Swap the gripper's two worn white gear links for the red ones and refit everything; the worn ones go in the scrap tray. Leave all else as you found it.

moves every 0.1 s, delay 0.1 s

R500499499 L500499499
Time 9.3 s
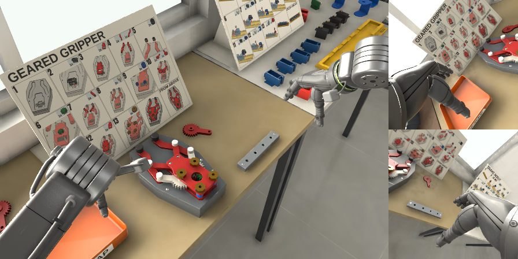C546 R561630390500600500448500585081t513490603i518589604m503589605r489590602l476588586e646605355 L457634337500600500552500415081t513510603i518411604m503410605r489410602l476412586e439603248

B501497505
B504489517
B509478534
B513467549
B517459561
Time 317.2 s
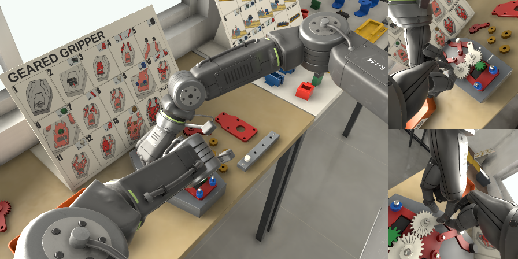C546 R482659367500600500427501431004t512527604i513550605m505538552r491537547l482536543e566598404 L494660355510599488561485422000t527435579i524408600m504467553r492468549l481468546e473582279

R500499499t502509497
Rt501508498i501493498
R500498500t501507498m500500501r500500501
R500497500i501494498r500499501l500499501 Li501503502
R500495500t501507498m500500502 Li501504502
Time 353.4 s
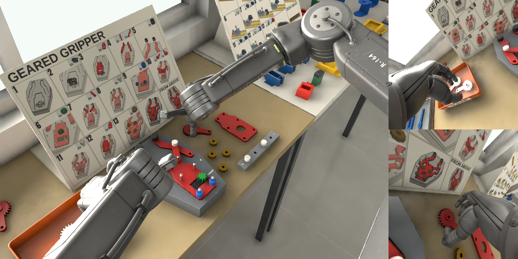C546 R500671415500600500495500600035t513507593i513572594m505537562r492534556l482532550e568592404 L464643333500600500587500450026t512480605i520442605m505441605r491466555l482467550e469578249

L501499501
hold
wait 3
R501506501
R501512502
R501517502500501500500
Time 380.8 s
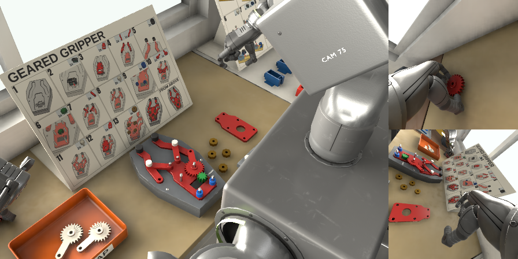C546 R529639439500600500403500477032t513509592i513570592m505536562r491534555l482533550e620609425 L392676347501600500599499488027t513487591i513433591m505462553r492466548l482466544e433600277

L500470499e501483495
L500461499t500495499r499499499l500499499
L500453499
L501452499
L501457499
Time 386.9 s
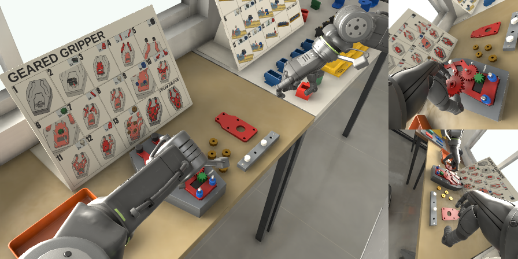C546 R562639410500600500403500477032t513509592i513570592m505536562r491534555l482533550e653609395 L493658365500600500525500403026t512486590i513433591m505462553r491464547l482465543e470591276

L501506499
L501506499
L500506498
L500505498
L500504498
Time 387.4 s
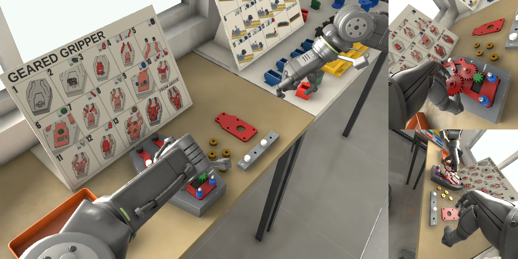C546 R562639410500600500403500477032t513509592i513570592m505536562r491534555l482533550e653609395 L493660365499600500529500404026t512486590i513433591m505462553r491464547l482465543e470592277

hold
hold
hold
L500499499
hold
L500500499
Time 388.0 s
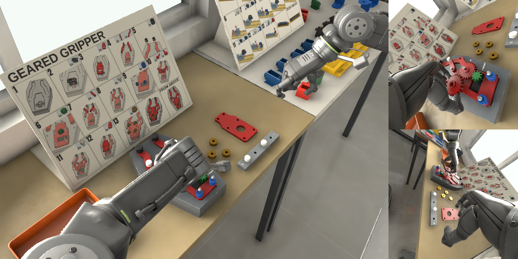C546 R562639410500600500403500477032t513509592i513570592m505536562r491534555l482533550e653609395 L493661365499600500529500404026t512486590i513433591m505462553r491464547l482465543e470592277

L500502499
L500505499
L500506499
L500506498500499500500
L500505498500498500500t501496499
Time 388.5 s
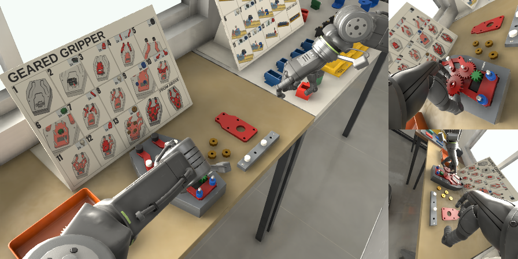C546 R562639410500600500403500477032t513509592i513570592m505536562r491534555l482533550e653609395 L493663365499600500529500404026t512486590i513433591m505462553r491464547l482465543e470593278

L500504498
L500503499500501500500
L500503499
L500504499500500500500
L500504499
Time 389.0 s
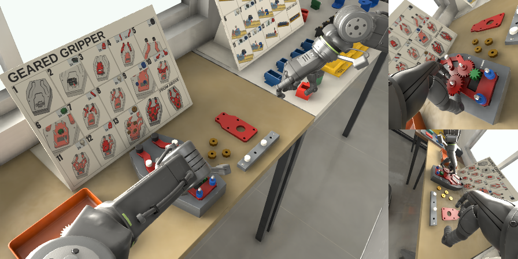C546 R562639409500600500403500477032t513509592i513570592m505536562r491534555l482533550e653609395 L493665365499600500529500404026t514486590i513433591m505462553r491464547l482465543e470595278

L500504499
L500504499500501500500
L500504499
L500504499
hold
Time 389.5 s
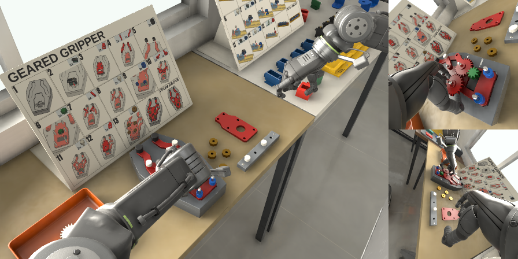C546 R562639409500600500403500477032t513509592i513570592m505536562r491534555l482533550e653609395 L494666365499600500529500404026t514486590i513433591m505462553r491464547l482465543e470596278

hold
hold
L499501498
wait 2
Rt500499503i500502504
Rt500494509i499508510
Rt500487511i499514511
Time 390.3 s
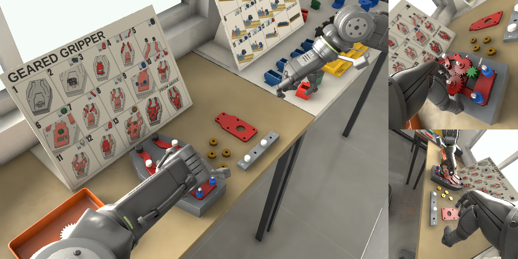C546 R562639409500600500403500477036t513507596i512574598m505536562r491534555l482533550e653609395 L494667365499600500528500404026t513486590i513433591m505462553r491464547l482465543e470596278

Rt500485508i501512507
Rt501488503i501509502
Rt499494500
hold
Rt499499500
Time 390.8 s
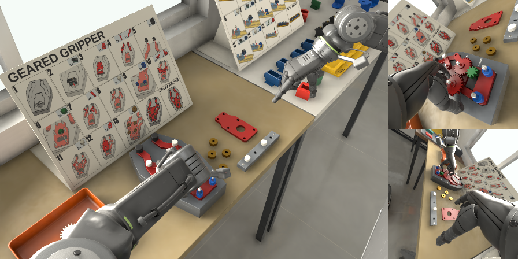C546 R562639409500600500403500477060t512490603i513588604m505536562r491534555l482533550e653609395 L494667365499600500528500404026t513486590i513433591m505462553r491464547l482465543e470596278

hold
hold
Rt500503501i500498501 Lt499497500i500504500
Rt500508501i500492501 Lt500499500i500502500
Rt500513501i500488501 Lt500501500i500499500
Rt500512500i500488500 Lt499501500
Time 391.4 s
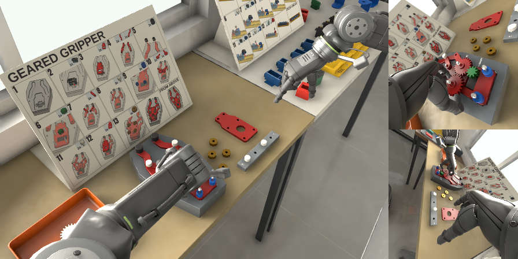C546 R562639409500600500403500477047t513498605i513579606m505536562r491534555l482533550e653609395 L494667365499600500528500404027t513487591i514433591m505462553r491464547l482465543e470596278

Rt500510500i500489500 Lt500502500i499498501
Rt500511500i500489500 Li499498501
Rt500513500i500489500
Ri500488500 Li499497502
Rt500509500i500494500
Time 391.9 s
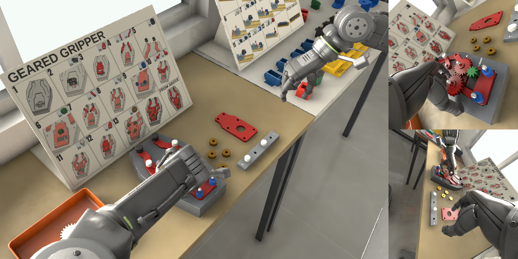C546 R562639409500600500403500477019t513517605i513559606m505536562r491534555l482533550e653609395 L494666365499600500528500404030t513489591i514432591m505462553r491464547l482465543e470596278

Rt500499500 Li499496502
Rt500504499i501492498m500500499r500500499l500500499
Rt500503500i500498500m500500501r500499500l501500500
Rt500504499i500497499m500500501 Li499496501
Rt500501500i499502500
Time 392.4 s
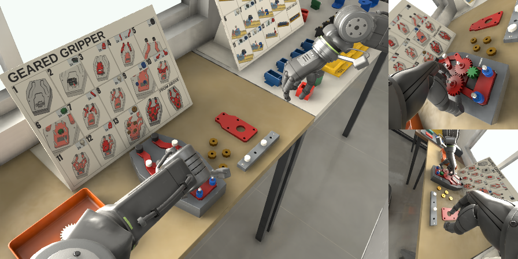C546 R562639409500600500403500477011t513522604i513555605m505536562r491534555l483533550e653609395 L494666365499600500528500404030t513489591i514431592m505462553r491464547l482465543e470596278

Rt500501500 L499501499i498495502
R498501497500499500500i500502501 L499496499
R495503495500497500500 L499490499
R490507491500495500500 L499483499
R486509488500493500500 L499477498
R482513483500490500500 L494469492t500501501i500502498m500501502r500500501l500500501e498479488
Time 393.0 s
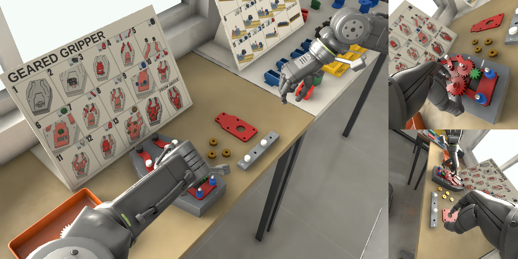C546 R559641408500600500404500473012t513522604i513557606m505536563r491534555l483533550e652607397 L493662365499600500529500404032t513489591i512426594m505462553r491464547l482465543e470593277

R479516480500488500500 L486463483t500502501i501503498m500501505r500503503l500502504e496474477
R476518478500487500500 L474463471m500501506r500502505l500501503e493474462
R474520478500486500500 L464467461m500500506r500501503l501502503e492478450
R474521478500486500500 L458474453t500501500i500501500m500500504r500500502l501501504
R474522478500485501500 L455478450m500500503r500500502
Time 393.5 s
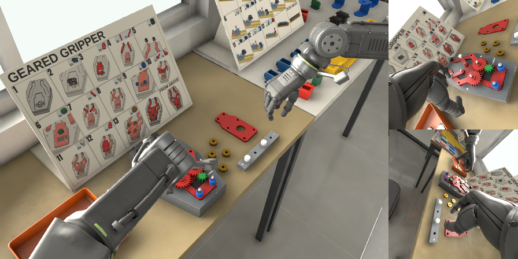C546 R550648400501600500410501456012t513522604i513557606m505536563r491534555l483533550e643600403 L483649354499600500529500404032t513491592i513429592m505463561r491466552l482468547e468584262

R475523478500485501500 L454482449
R475523478500485501500e464493517 L454484450r500500502
R476523478500486501500e461497515 L461488457r500500502
R476522479500487501500e462497513 L469491465
R479520482500488501500e465498511 L481494478e503500478
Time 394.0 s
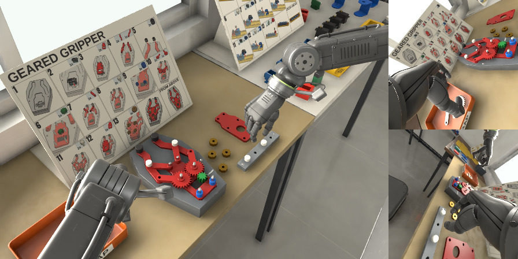C546 R539659390500600500422500437012t513522604i513557606m505536563r491534555l483533550e628597409 L466643335500600500529500404032t513491592i513430592m505463562r491466555l482468550e468584240

R483518486500490500500 L490497488r500500501
R490514491
R495512495
hold
hold
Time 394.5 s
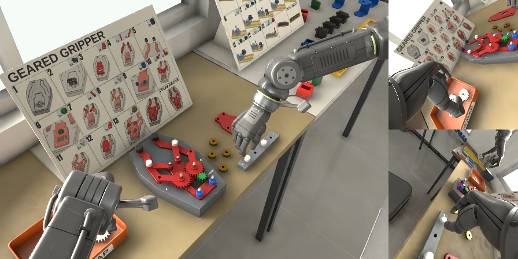C546 R535664388501600500427500432012t513522604i513557606m505536563r491534555l483533550e620597411 L464642333500600500529500404032t513491592i513430592m505463562r492466556l482468550e469584237

hold
R501500499
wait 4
L501500500
hold
hold
hold
R500505499 L501499499
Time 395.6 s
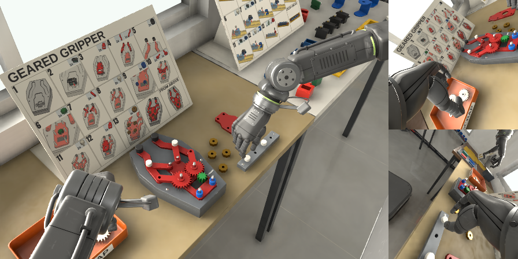C546 R535664388500600500427500432012t513522604i513557606m505536563r491534555l483533550e620597411 L464643333500600500529500404032t513491592i513430592m505463562r492466556l482468550e468584237

R501512498500499501500
R501516498
R501515499
R501510499
hold
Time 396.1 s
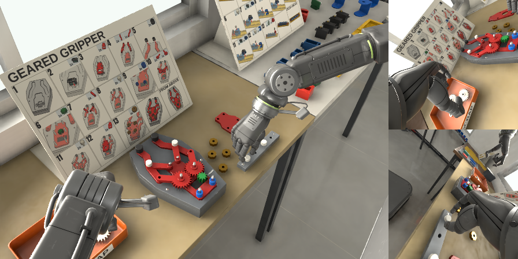C546 R535669387500600500427500431012t513522604i513557606m505536563r491534555l483533550e619598412 L464642333500600500529500404032t513491592i513430592m505463562r492466556l482468550e468584237

hold
hold
hold
Rt500505500i500494500
hold
Ri500494500
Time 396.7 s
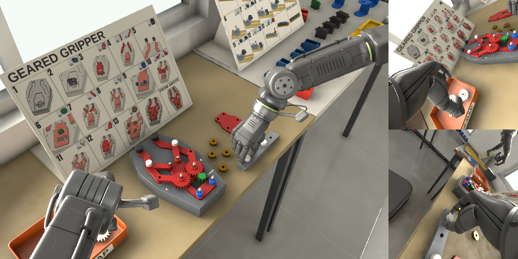C546 R535670387500600500427500431008t513524604i513554606m505536563r491534555l483533550e619599412 L464642333500600500529500404032t513491592i513430592m505463562r492466556l482468550e468584237

Rt500501500i500497499
Rt500505499i501493498m500500499r500500499l500500499
Rt501510497i502489496m500500497r500500497l500500498
Rt501512496i502489496
Rt501513496i502489496m500500497l501500498
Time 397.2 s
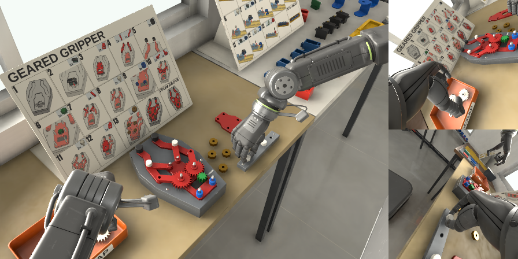C546 R535670387500600500427500431004t513527604i513549605m506536561r491534553l482533549e619599412 L464642333500600500529500404032t513491592i513430592m505463562r492466556l482468550e468584237

Rm500500497r500500498l501500498
Rr500500498
Rm500500497r500500498l500500498
hold
Rm500500497r500500498l500500498
hold
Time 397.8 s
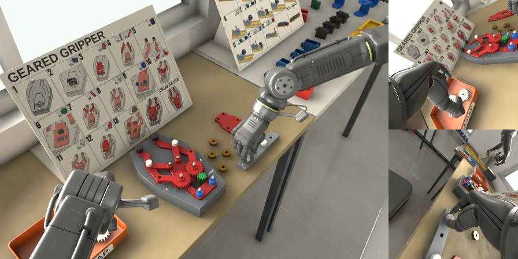C546 R535670387500600500427500431003t513527604i514549605m506537555r492533550l482533545e619599412 L464642333500600500529500404032t513491592i513430592m505463562r492466556l482468550e468584237

R500499500
R500496500m500501498r500501499l500501499
R500492499
R500487499
R499483499
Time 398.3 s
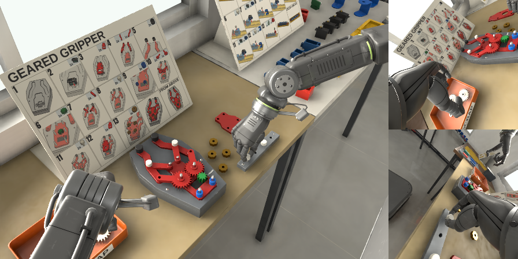C546 R535668387500600500427500431004t513527604i514549605m506538553r492534548l482534544e620598412 L464642333500600500529500404032t513491592i513430592m505463562r492466556l482468550e468584237

R490476499t502512496r500501499l500501499
R479470498e482487503
R468469498e472484504
R462472498e463482503
R458476498r500501499e457485502
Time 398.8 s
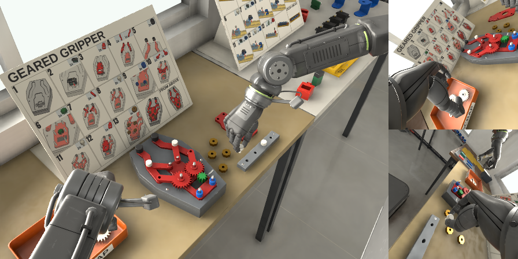C546 R527658387500600500427500431004t513527604i514550605m506538553r492535548l482535543e613594412 L464643333500600500529500404032t513491592i513430592m505463562r492466556l482468550e468584237

R455478498e457489501
R453483497e453490499
R453489497e452494497
R454495497e453497495
R458500498e456501494
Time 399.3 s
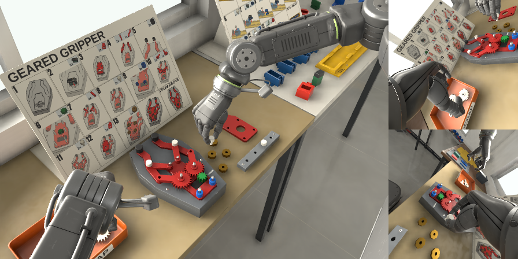C546 R508651386500600500428500431004t513527604i514550605m506538553r492536547l482535543e595590412 L464643333500600500529500404032t513491592i513430592m505463562r492466556l482468550e468584237

R469507499e467505495
R482512499e478508497
R493512499e490508499
Re496506500
hold
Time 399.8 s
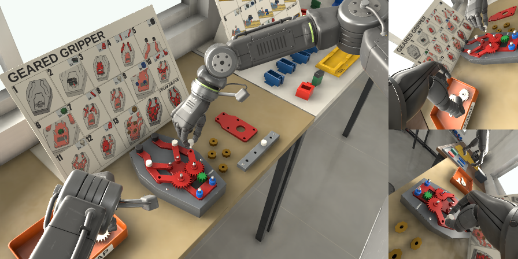C546 R500655386500600500427500431004t513527604i514550605m506538553r492536547l482535543e586592410 L464642333500600500529500404032t513491592i513430592m505463562r492466556l482468550e468584237

hold
hold
R501503501501500500500
R501506501
R502507501
R502506500500499500500
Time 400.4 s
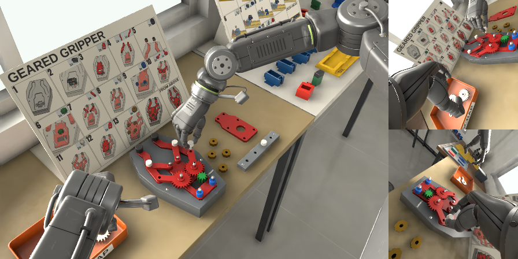C546 R500657386500600500427500431004t513527604i514550605m506538553r492536547l482535543e586592411 L464642333500600500529500404032t513491592i513430592m505463562r492466556l482468550e468584237

R501505500500494500500
R501503500500487500500
R501503500500481500500
R501502500500481500500
R501502499500492500500
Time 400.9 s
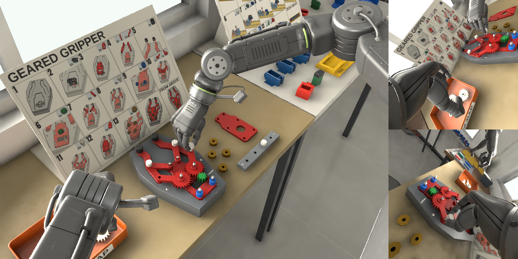C546 R500658387500600500440500420004t514528604i514550605m506538553r492536547l482535543e584596410 L464642333500600500529500404032t513491592i513430592m505463562r492466556l482468550e468584237

R501502499500505500500
R501503499500515500500e505493501
R501504500500519500500
R501503500500515500500
R501503500
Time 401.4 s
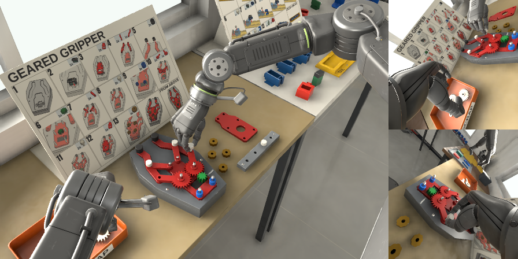C546 R500658386500600500429500430003t513528604i514550605m506538553r492536547l482535543e585594410 L464642333500600500529500404032t513491592i513430592m505463562r492466556l482468550e468584237

hold
hold
hold
R501500500
R501496500
R501493500
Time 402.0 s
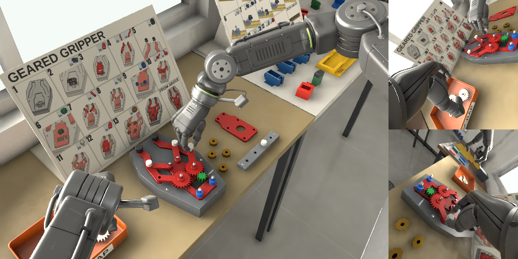C546 R500658386500600500428500431003t513528604i514550605m506538553r492536547l482535543e586593411 L464642333500600500529500404032t513491592i513430592m505463562r492466556l482468550e468584237

R501491500
R501492499
hold
hold
hold
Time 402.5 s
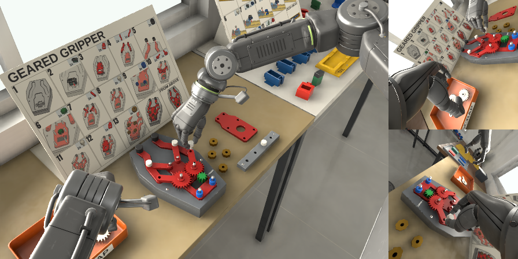C546 R500656386500600500428500431003t513528604i514550605m506538553r492536547l482535543e586592411 L464642333500600500529500404032t513491592i513430592m505463562r492466556l482468550e468584237

hold
R502501499499501504500
R502502499499501507500
R503504500499500507500
R502504500499499505500
R501504500499493503500
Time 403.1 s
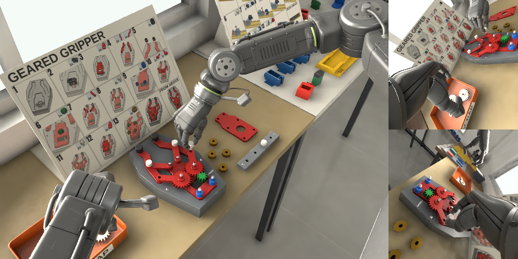C546 R500657386494600499427495431003t513528604i514550605m506538553r492536547l482535543e589594411 L464642333500600500529500404032t513491592i513430592m505463562r492466556l482468550e468584237

R501503500499487501500
R501502500500481501500
R501502500500481500500
R501502499500492500500
R500502499500505500500e501498500
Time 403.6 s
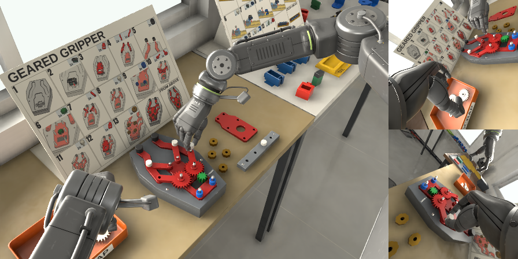C546 R500658386493600497443493418003t513528604i514550605m506538553r492536547l482535543e586599411 L464642333500600500529500404032t513491592i513430592m505463562r492466556l482468550e468584237

R501503499500515500500e506493501
R501503499500519500500
R501503499500515500500
hold
Rt503511497
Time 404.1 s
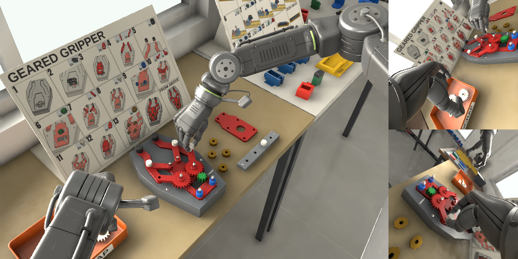C546 R500659386493600499428494431003t513528604i514550605m506538553r492536547l482535543e589596411 L464642333500600500529500404032t513491592i513430592m505463562r492466556l482468550e469584237

hold
hold
R500500499501501496500t502513496i502487496
R499502499502500492500t502516494i502484494
R499504499502500492500t502517494
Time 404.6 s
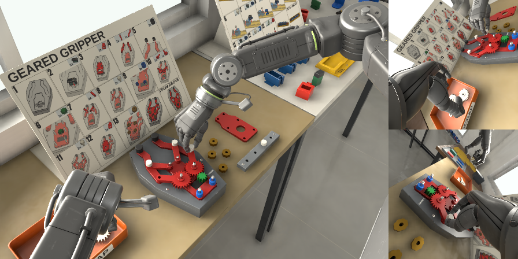C546 R500660386496600499427497431003t515528604i513550605m506538553r492536547l482535543e588595411 L464642333499600500529500404032t513491592i513430592m505463562r492466556l482468550e469584237

R499504499i503483493
R500505499t501517494
R501505500
R502505500
hold
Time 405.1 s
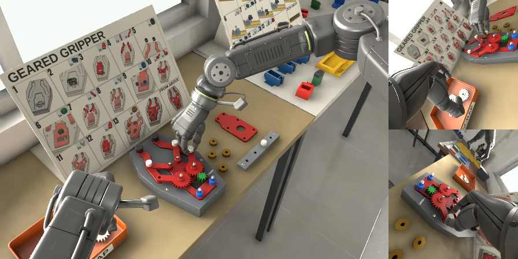C546 R500661386500600500427500431003t515529604i513550605m506538553r492536547l482535543e585595411 L464642333500600500529500404032t513491592i513430592m505463562r492466556l482468550e468584237

hold
hold
Rt500513496i502487496
Rt500504499i501495499
Rt500499500i500501500
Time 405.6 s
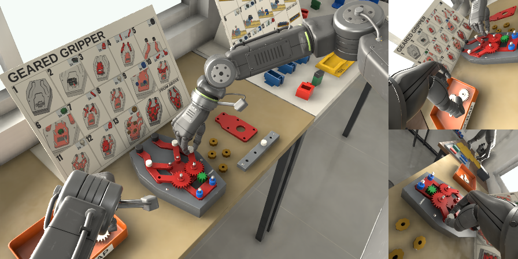C546 R500661386500600500427500431003t515529604i513551606m506538553r492536547l482535543e585595411 L464642333500600500529500404032t513491592i513430592m505463562r492466556l482468550e468584237

Rt500498500
Rt500498500i500501499
Rt500497500i500502500
Rt500497500i500502500
R501500500t500499500i499502500
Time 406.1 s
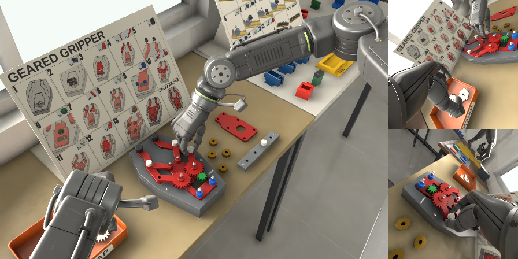C546 R500662386500600500427501431008t515525604i513554605m506538553r492536547l482535543e585595411 L464642333500600500529500404032t513491592i513430592m505463562r492466556l482468550e469584237

R501499500
R500495500
R500491499
R500487499m500500502r500500501l500500501
R500485499t499499500m500499504r500499503l500499503
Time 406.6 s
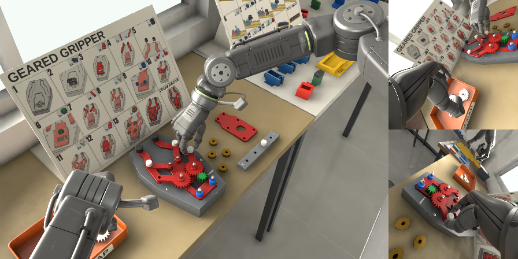C546 R500660386500600500427501431009t515525604i512555605m506538553r492536547l482535543e586594411 L464642333500600500529500404032t513491592i513430592m505463562r492466556l482468550e469584237

Rt498499500r500498506
R501493499m500499506l501499504
Rt499499500m500500504l500500503
Rm500501503r500500503
Rm500500502r500500502l500500501
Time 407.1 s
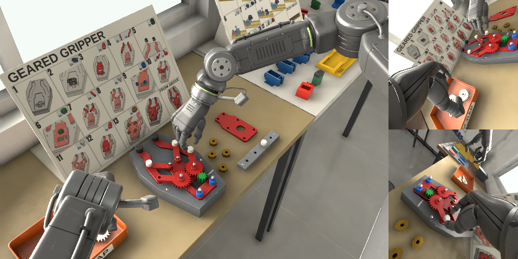C546 R500657386500600500427501431010t513524604i512555605m506537560r492534554l482534548e586593411 L464642333500600500529500404032t513491592i513430592m505463562r492466556l482468550e469584237

Rr500500502l501499502
Rt500504500i501495500m499500502
hold
Ri501494500
Rt499503500i500495500
Rt499503500i500495500
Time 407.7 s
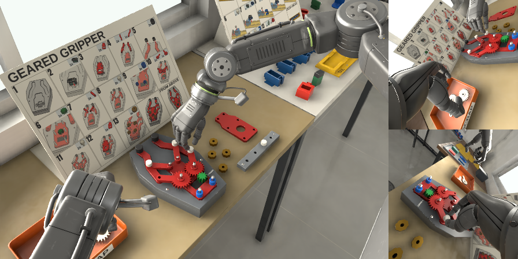C546 R500657386500600500427501431003t513528604i513549606m505537562r492534555l482533550e586593411 L464642333500600500529500404032t513491592i513430592m505463562r492466556l482468550e469584237

Ri501494500
Rt500503500i501494499
Rt500503500
R501501500t500504500
R500504500t500504500e496499499
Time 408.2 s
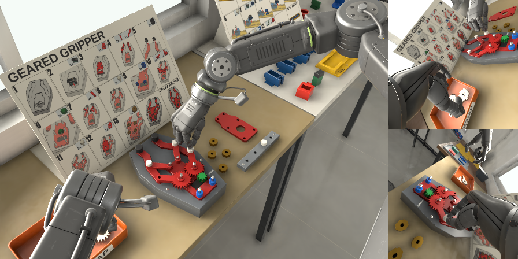C546 R500657386500600500427501431000t512532604i514542605m505537562r492534555l482533550e586593411 L464642333500600500529500404032t513491592i513430592m505463562r492466556l482468550e469584237

R500507500t500504500
R501507499t500504500i500499500
R501507499t501506498i501495498
R502509500t502513495i502488495m500500498r500500498l500500498
Rt502520492i503482492m501500497
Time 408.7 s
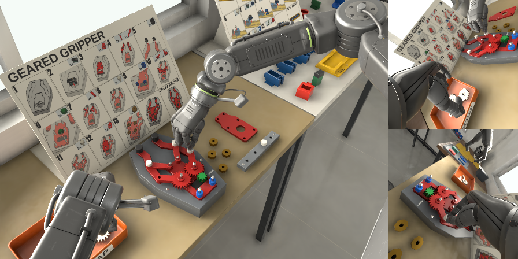C546 R499658386500600500427500431000t512533605i514541605m505537562r492534555l482533549e585593410 L464642333500600500529500404032t513491592i513430592m505463562r492466556l482468550e468584237

R502509501r500500497
Rm500500497l501500498
Rt502506499i500498500r500500498
Rt502504499i499501500m500500499r499501499l500501499
Rt502507499i500499500m500500502r499501501l500500501
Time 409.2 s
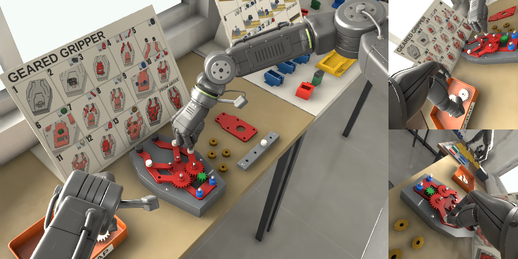C546 R499659386500600500427500431000t511533605i515540604m505537558r492534552l483533546e585594410 L464642333500600500529500404032t513491592i513430592m505463562r492466556l482468550e468584237

R501505500t504521492i503485493m500500501r500501500l500500501
R501501500t503514495i501492496m500500501r500500501l500500501
R503495501t503499498i500506500m500500502r500500502l500500501
R510490503t503489500i498515501m500500503r500499503
R519487505t502488500i498515501m500500503r500500502l500500501
R530488507l500500501
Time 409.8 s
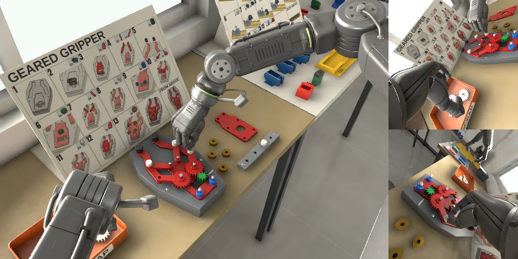C546 R502657387500600500427501431005t513527605i513552605m505537562r492534555l482533548e588593411 L464643333500600500529500404032t513491592i513430592m505463562r492466556l482468550e468584237

R537493509r500500501l500500501
R542498511l500500501
R544501512e542503503
R548504514e545505501
R552506515e550505498
